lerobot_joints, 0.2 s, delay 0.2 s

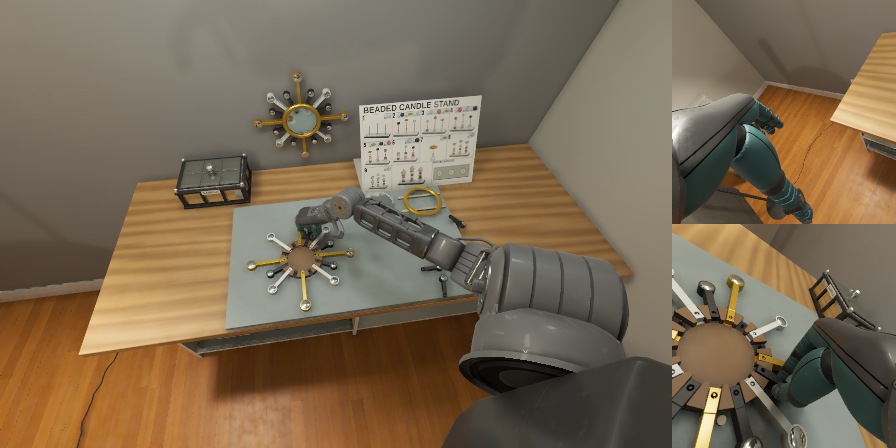R joints -12 35 16 87 54 -47 -31, 467 -524 34, 9 -3 -100, 99 13 9, 0, tips 15 36 124, 16 57 126, 6 45 65, -10 42 57. L joints 77 37 -58 111 53 -100 60, 548 119 442, 0 0 -100, -100 0 0, 96, tips 15 12 123, 21 -106 124, 4 -106 125, -13 -107 122. Torso joints 540. Base. Head -68 54. Camera 188 -68 815, 22 -55 -81, -93 -38 0
{"right_j1.pos": -11.6, "right_j2.pos": 34.6, "right_j3.pos": 16.3, "right_j4.pos": 87.4, "right_j5.pos": 54.4, "right_j6.pos": -47.0, "right_j7.pos": -31.2, "right_grip.pos": 0, "right_thumb_x.pos": 15.3, "right_thumb_y.pos": 36.2, "right_thumb_z.pos": 124.4, "right_index_x.pos": 15.9, "right_index_y.pos": 56.6, "right_index_z.pos": 126.0, "right_middle_x.pos": 6.5, "right_middle_y.pos": 44.8, "right_middle_z.pos": 64.8, "right_ring_x.pos": -9.9, "right_ring_y.pos": 42.0, "right_ring_z.pos": 57.3, "left_j1.pos": 76.7, "left_j2.pos": 37.2, "left_j3.pos": -58.3, "left_j4.pos": 111.5, "left_j5.pos": 53.1, "left_j6.pos": -99.7, "left_j7.pos": 59.8, "left_grip.pos": 100, "left_thumb_x.pos": 15.0, "left_thumb_y.pos": 12.0, "left_thumb_z.pos": 123.1, "left_index_x.pos": 21.1, "left_index_y.pos": -105.6, "left_index_z.pos": 124.2, "left_middle_x.pos": 4.0, "left_middle_y.pos": -106.2, "left_middle_z.pos": 125.3, "left_ring_x.pos": -12.6, "left_ring_y.pos": -106.9, "left_ring_z.pos": 121.5, "t1.pos": 539.8, "forward.pos": 0.0, "left.pos": 0.0, "turn_left.pos": 0.0, "pan.pos": -67.9, "tilt.pos": 53.8}

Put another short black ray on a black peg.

{"right_j1.pos": -9.9, "right_j2.pos": 35.4, "right_j3.pos": 15.4, "right_j4.pos": 85.6, "right_j5.pos": 54.8, "right_j6.pos": -49.4, "right_j7.pos": -30.2, "right_grip.pos": 6, "right_thumb_x.pos": 15.5, "right_thumb_y.pos": 31.4, "right_thumb_z.pos": 124.4, "right_index_x.pos": 15.3, "right_index_y.pos": 61.2, "right_index_z.pos": 126.0, "right_middle_x.pos": 6.4, "right_middle_y.pos": 44.8, "right_middle_z.pos": 64.8, "right_ring_x.pos": -9.9, "right_ring_y.pos": 41.6, "right_ring_z.pos": 57.6, "left_j1.pos": 76.7, "left_j2.pos": 37.2, "left_j3.pos": -58.3, "left_j4.pos": 111.5, "left_j5.pos": 53.1, "left_j6.pos": -99.7, "left_j7.pos": 59.8, "left_grip.pos": 100, "left_thumb_x.pos": 15.0, "left_thumb_y.pos": 12.0, "left_thumb_z.pos": 123.1, "left_index_x.pos": 21.1, "left_index_y.pos": -105.6, "left_index_z.pos": 124.2, "left_middle_x.pos": 4.0, "left_middle_y.pos": -106.2, "left_middle_z.pos": 125.3, "left_ring_x.pos": -12.6, "left_ring_y.pos": -106.9, "left_ring_z.pos": 121.5, "t1.pos": 539.8, "forward.pos": -0.1, "left.pos": 0.0, "turn_left.pos": 0.0, "pan.pos": -67.8, "tilt.pos": 53.8}
